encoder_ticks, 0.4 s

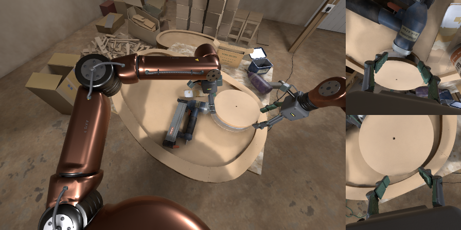R joints 122 68 -103 67 -49 75 -62, 787 -213 89, 7 34 -94, 98 -19 0, 99. L joints 127 52 -91 87 118 -66 -16, 779 19 89, 9 -32 -94, 96 27 0, 99. Torso joints 98. Camera 316 29 644, 47 22 -85, 43 -90 0
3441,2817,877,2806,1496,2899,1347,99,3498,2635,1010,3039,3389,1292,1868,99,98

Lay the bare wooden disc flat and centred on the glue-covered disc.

3420,2814,888,2824,1505,2870,1343,96,3481,2624,1014,3053,3376,1332,1879,96,98
